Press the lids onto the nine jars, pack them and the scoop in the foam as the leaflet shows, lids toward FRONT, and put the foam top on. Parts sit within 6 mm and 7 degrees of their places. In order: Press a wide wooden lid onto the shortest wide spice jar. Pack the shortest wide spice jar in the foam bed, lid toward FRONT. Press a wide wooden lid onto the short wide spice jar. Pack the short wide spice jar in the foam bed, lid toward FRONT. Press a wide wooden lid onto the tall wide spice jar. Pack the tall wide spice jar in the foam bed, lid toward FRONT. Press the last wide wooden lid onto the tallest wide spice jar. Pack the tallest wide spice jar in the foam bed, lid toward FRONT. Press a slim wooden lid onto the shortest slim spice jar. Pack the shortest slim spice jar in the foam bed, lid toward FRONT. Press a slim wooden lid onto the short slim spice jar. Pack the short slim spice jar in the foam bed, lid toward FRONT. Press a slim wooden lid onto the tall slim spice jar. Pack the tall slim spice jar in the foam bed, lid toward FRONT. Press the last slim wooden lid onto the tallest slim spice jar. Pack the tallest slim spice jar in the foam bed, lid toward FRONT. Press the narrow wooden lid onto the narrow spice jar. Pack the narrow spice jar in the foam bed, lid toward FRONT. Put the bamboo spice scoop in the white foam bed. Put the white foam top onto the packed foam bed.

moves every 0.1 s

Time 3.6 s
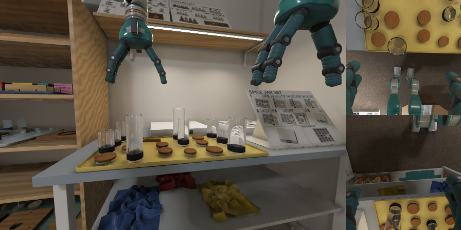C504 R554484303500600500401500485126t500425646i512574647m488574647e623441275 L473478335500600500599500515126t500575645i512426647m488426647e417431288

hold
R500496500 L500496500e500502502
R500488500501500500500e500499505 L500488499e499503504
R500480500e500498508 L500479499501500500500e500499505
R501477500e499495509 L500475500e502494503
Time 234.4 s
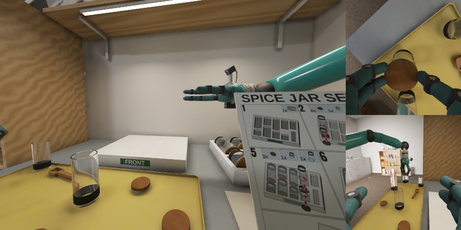C504 R514488337401500486486500599112t500435646i512564647m488564647e615459290 L370527318497600498575504566042t500528644i512469646m488468646e373445248

L513494502
L527487503
L542481505
R500500500 L552477506e511485510
L557474506e515482513
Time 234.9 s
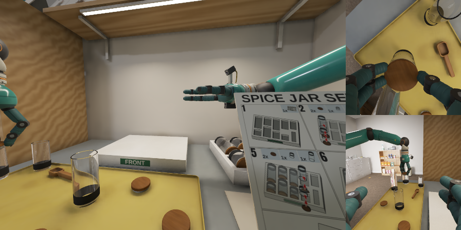C504 R514488337401500486486500599112t500435646i512564647m488564647e615460290 L387520320497600498575504566042t500528644i512469646m488468646e376440251

L558474506e517483516
L557474506e520484519
L558473507e522483519
L558475506e525484520
L559474507e528484521
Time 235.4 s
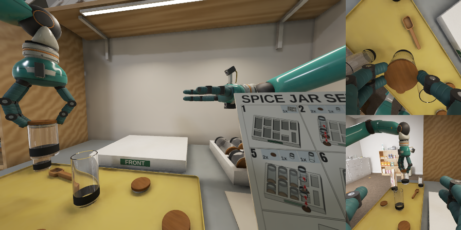C504 R514488337401500486486500599112t500435646i512564647m488564647e615460290 L419505324497600498575504566042t500528644i512469646m488468646e387431261

L558476507e532485522
L559476507e535485521
L560478507e537488521
L560479507e540489520
L560480507e544490519
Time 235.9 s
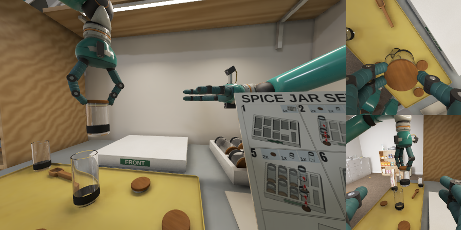C504 R514488337401500486486500599112t500435646i512564647m488564647e615460290 L452492328497600498575504566042t500528644i512469646m488468646e407423272

L560481507e546492517
L560481507e547495515
L560481507e549498513
L559481507e553500511
L557482506e554503508
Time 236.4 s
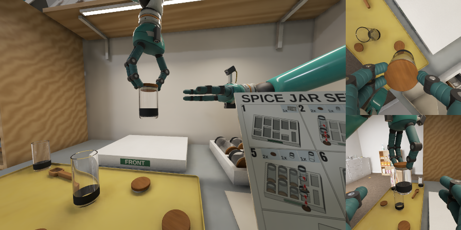C504 R514488337401500486486500599112t500435646i512564647m488564647e615459290 L485482332497600498575504566042t500528644i512469646m488468646e435421281

L546486505e545504504
L531490503
L515494502
L504499501
hold
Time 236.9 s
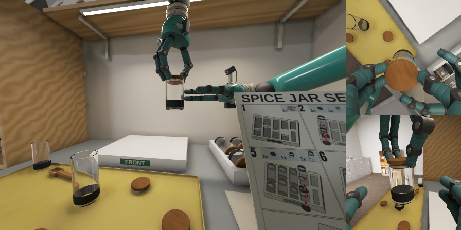C504 R514488337401500486486500599112t500435646i512564647m488564647e615459290 L500477334497600498575504566042t500528644i512469646m488468646e450423282

hold
R489502498500500501500t500505500i500496500m500497500
R477504495501500501500t500513500i500489500m500489500
R474504495i500489500
R478502497i500489500m500489500
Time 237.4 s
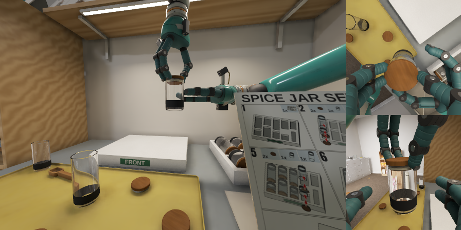C504 R506489335401500486486499599094t500445646i512555647m488556647e612461293 L500477334497600498575503566042t500528644i512469646m488468646e450423282

R487500498t500504500i500489500m500489500
Rt500504500i500489500m500489500
Rt500505500i500489500m500489500
Rt500507500i500488500m500489500
Rt500508500i500488500m500488500
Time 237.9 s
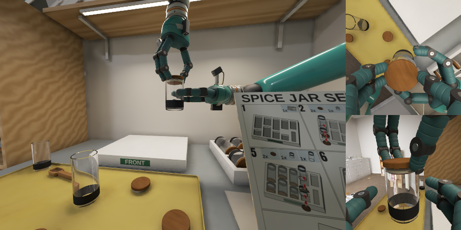C504 R502489335401500486486499599072t500452646i512540647m488541647e611462294 L500477334497600498575503566042t500528644i512469646m488468646e449423282

Rt500509500i500488500m500488500
Rt500508500i500488500m500488500
Rt500511500i500495500m500493500
Rt500512500i500500499m500494500
Rt500512500m500500499
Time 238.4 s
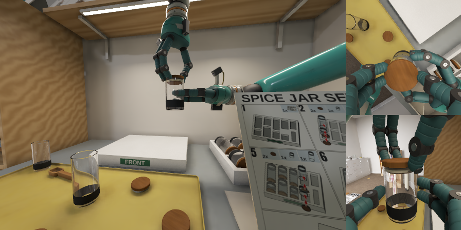C504 R503489335401500486486499599048t500464646i512530647m488529647e611461294 L500477334497600498575503566042t500528644i512469646m488468646e450423282

Rt500506499i500491498m500491498
Rt500520493i500477494m500478493
Rt500533485i500466488m500466487 Lt500471489i500525493m500526493
R500500500t500538483i500466487m500466486 Lt500490497i500509498m500509498
Rt500539483 Lt500501500i500499500m500499500
Rm500467487 Lt500502500i500498500m500498500
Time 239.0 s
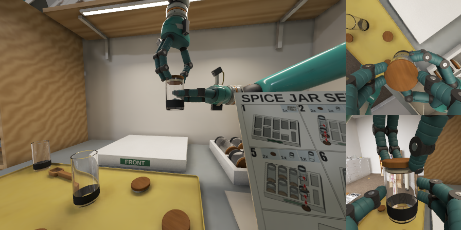C504 R503489335401500486486499599043t500467645i512527646m488527646e611462294 L500477334497600498575503566046t500530644i512467647m488466647e450423282

Lt500503500i500497500m500497500
Ri500467487 Lt500503500i500497500m500497500
Lt500510501i500492500m500493500
Li500494500
Li500496500m500497500
hold
